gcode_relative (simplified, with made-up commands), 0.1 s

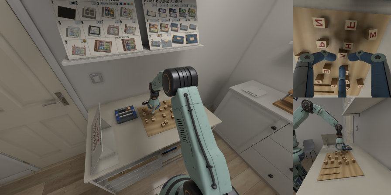R 561 -102 70, 1 -1 -100, 87 -49 1, 33, tips 0 -24 132, 21 12 132, -21 12 132. Base. Camera 47 177 722, 70 -29 -65, -39 -92 0

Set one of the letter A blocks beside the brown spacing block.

G91 G1 X-16.4 Y-22.5 Z0.1 A0.1 B-0.2 C0.0 S32.4
